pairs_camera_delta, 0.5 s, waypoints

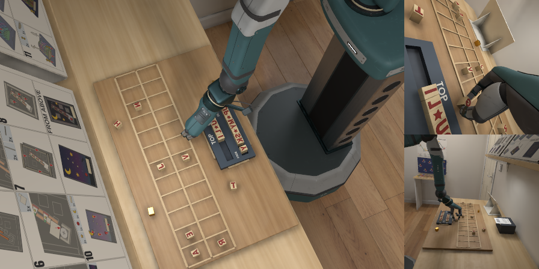R -27 -9 1268, -21 22 95, -67 68 -30, 8, tips 15 29 124, 15 62 126, 6 44 74. Base. Camera 1206, 2 -39 -92

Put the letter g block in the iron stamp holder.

position x=-1 y=-17 z=-19 rotation rx=+0.0 ry=+0.2 rz=+0.5 grip=-8 thumb thumb_x=+1 thumb_y=+4 thumb_z=-1 index index_x=+1 index_y=-5 index_z=-1 middle middle_x=+0 middle_y=+0 middle_z=-3 | base forward=+0 left=+0 turn_left=+0.0
